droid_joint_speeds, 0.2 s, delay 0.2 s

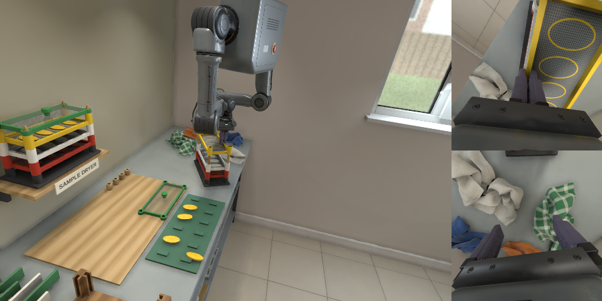R joints -13 2 -7 104 41 -91 1, 339 -260 982, 0 0 -100, 57 82 0, 94. L joints -4 4 -68 98 -35 -93 59, 118 -96 993, 0 1 -100, 69 72 0, 7. Torso joints 714. Base. Camera -461 1052 1546, 39 -81 -43, -87 -48 11

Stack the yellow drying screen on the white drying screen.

[0.00, 0.00, 0.00, 0.00, 0.00, 0.00, 0.00, 0.00, 0.16, 0.01, -0.18, -0.26, 0.10, 0.26, 0.07, 1.00, 0.000, 0.000, 0.000, 0.00]
